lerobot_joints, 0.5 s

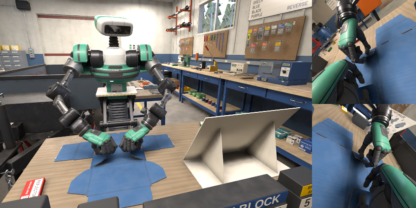R joints 52 22 -49 61 84 -58 -58, 581 -61 825, 4 15 -99, 31 94 15, 7, tips 17 31 108, 18 62 108, 6 43 74, -10 40 66, -21 39 59. L joints 55 21 -55 60 88 -55 -58, 583 40 826, 5 -15 -99, -31 94 -16, 5, tips 17 -31 107, 18 -61 107, 6 -42 72, -10 -39 63, -21 -38 57. Torso joints 293. Base. Camera 1259 -1 1252, -93 22 -29, 23 97 0
{"right_j1.pos": 51.7, "right_j2.pos": 22.2, "right_j3.pos": -48.7, "right_j4.pos": 60.8, "right_j5.pos": 84.2, "right_j6.pos": -58.4, "right_j7.pos": -58.3, "right_grip.pos": 7, "right_thumb_x.pos": 17.3, "right_thumb_y.pos": 31.0, "right_thumb_z.pos": 107.5, "right_index_x.pos": 18.1, "right_index_y.pos": 61.9, "right_index_z.pos": 108.0, "right_middle_x.pos": 6.1, "right_middle_y.pos": 43.5, "right_middle_z.pos": 74.0, "right_ring_x.pos": -9.8, "right_ring_y.pos": 40.2, "right_ring_z.pos": 65.6, "right_little_x.pos": -21.0, "right_little_y.pos": 39.0, "right_little_z.pos": 59.2, "left_j1.pos": 54.5, "left_j2.pos": 21.5, "left_j3.pos": -54.5, "left_j4.pos": 59.5, "left_j5.pos": 87.8, "left_j6.pos": -55.1, "left_j7.pos": -57.8, "left_grip.pos": 5, "left_thumb_x.pos": 17.3, "left_thumb_y.pos": -31.4, "left_thumb_z.pos": 106.7, "left_index_x.pos": 18.1, "left_index_y.pos": -61.1, "left_index_z.pos": 107.4, "left_middle_x.pos": 6.3, "left_middle_y.pos": -41.8, "left_middle_z.pos": 72.2, "left_ring_x.pos": -10.0, "left_ring_y.pos": -38.6, "left_ring_z.pos": 63.2, "left_little_x.pos": -20.8, "left_little_y.pos": -38.0, "left_little_z.pos": 56.9, "t1.pos": 293.2, "forward.pos": 0.0, "left.pos": 0.0, "turn_left.pos": 0.0}

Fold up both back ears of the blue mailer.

{"right_j1.pos": 50.9, "right_j2.pos": 20.9, "right_j3.pos": -48.2, "right_j4.pos": 56.9, "right_j5.pos": 84.9, "right_j6.pos": -57.6, "right_j7.pos": -62.2, "right_grip.pos": 11, "right_thumb_x.pos": 17.3, "right_thumb_y.pos": 27.1, "right_thumb_z.pos": 106.9, "right_index_x.pos": 17.0, "right_index_y.pos": 64.9, "right_index_z.pos": 108.0, "right_middle_x.pos": 6.1, "right_middle_y.pos": 43.6, "right_middle_z.pos": 74.3, "right_ring_x.pos": -10.0, "right_ring_y.pos": 40.7, "right_ring_z.pos": 65.4, "right_little_x.pos": -20.7, "right_little_y.pos": 39.1, "right_little_z.pos": 59.3, "left_j1.pos": 53.4, "left_j2.pos": 20.4, "left_j3.pos": -53.8, "left_j4.pos": 56.2, "left_j5.pos": 88.5, "left_j6.pos": -54.3, "left_j7.pos": -61.4, "left_grip.pos": 12, "left_thumb_x.pos": 17.4, "left_thumb_y.pos": -25.8, "left_thumb_z.pos": 107.4, "left_index_x.pos": 17.9, "left_index_y.pos": -65.9, "left_index_z.pos": 107.6, "left_middle_x.pos": 6.3, "left_middle_y.pos": -43.4, "left_middle_z.pos": 73.8, "left_ring_x.pos": -9.9, "left_ring_y.pos": -39.9, "left_ring_z.pos": 65.2, "left_little_x.pos": -20.8, "left_little_y.pos": -38.3, "left_little_z.pos": 58.4, "t1.pos": 293.1, "forward.pos": 0.1, "left.pos": -0.2, "turn_left.pos": 0.0}
